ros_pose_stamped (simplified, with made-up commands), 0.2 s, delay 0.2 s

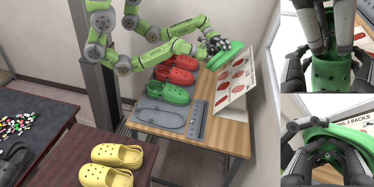R 619 58 291, 85 40 -33, 26 -88 -40, 6, tips 19 -11 147, 18 11 147, -18 11 147, -18 -12 147. L 635 71 305, 60 -71 -37, -26 27 -93, 110, tips 18 73 142, 18 -52 150, -18 -43 148, -18 64 143. Base. Camera 571 -1011 898, -28 70 -66, 94 34 -3
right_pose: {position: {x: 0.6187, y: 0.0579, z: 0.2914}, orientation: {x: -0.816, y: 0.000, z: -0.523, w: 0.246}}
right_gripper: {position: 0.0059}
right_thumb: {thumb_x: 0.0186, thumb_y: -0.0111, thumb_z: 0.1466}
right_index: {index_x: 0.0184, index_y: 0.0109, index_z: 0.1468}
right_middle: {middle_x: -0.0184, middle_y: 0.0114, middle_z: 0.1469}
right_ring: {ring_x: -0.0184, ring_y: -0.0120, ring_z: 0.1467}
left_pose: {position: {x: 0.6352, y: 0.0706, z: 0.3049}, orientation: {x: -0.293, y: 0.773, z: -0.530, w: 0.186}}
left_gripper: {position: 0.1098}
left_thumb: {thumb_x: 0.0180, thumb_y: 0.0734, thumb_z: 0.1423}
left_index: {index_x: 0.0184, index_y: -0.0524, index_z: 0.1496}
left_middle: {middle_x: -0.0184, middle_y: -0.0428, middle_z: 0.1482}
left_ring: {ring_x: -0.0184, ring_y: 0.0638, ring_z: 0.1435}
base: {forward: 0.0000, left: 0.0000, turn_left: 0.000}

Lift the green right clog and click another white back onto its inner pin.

right_pose: {position: {x: 0.6187, y: 0.0580, z: 0.2915}, orientation: {x: -0.816, y: 0.000, z: -0.523, w: 0.247}}
right_gripper: {position: 0.0000}
right_thumb: {thumb_x: 0.0186, thumb_y: -0.0069, thumb_z: 0.1456}
right_index: {index_x: 0.0184, index_y: 0.0048, index_z: 0.1458}
right_middle: {middle_x: -0.0184, middle_y: 0.0050, middle_z: 0.1460}
right_ring: {ring_x: -0.0184, ring_y: -0.0051, ring_z: 0.1466}
left_pose: {position: {x: 0.6350, y: 0.0705, z: 0.3046}, orientation: {x: -0.292, y: 0.774, z: -0.530, w: 0.186}}
left_gripper: {position: 0.0945}
left_thumb: {thumb_x: 0.0180, thumb_y: 0.0163, thumb_z: 0.1423}
left_index: {index_x: 0.0204, index_y: 0.0237, index_z: 0.1216}
left_middle: {middle_x: -0.0164, middle_y: 0.0222, middle_z: 0.1171}
left_ring: {ring_x: -0.0164, ring_y: -0.0111, ring_z: 0.1241}
base: {forward: -0.0001, left: 0.0000, turn_left: 0.000}
